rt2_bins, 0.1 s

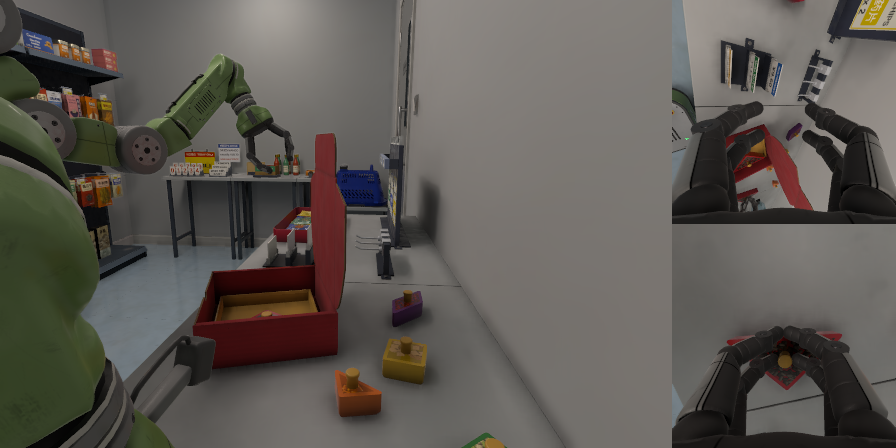R 442 -273 812, 11 21 -97, 89 -45 0, 0, tips 18 -7 147, 18 7 147, -18 16 147, -18 -14 146. L 524 504 1028, 50 -19 -85, 87 3 50, 46, tips 18 31 146, 18 -31 146, -18 -31 146, -18 31 146. Base. Camera 518 -447 1083, 16 96 -23, 99 -16 1

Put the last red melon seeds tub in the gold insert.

0 129 131 135 128 128 133 255 128 129 128 128 128 128 128 127 127 128 128 128 128 128 128 128 128 128 163 128 128 128 128 128 128 128 128 128 128 128 128 128 128 128
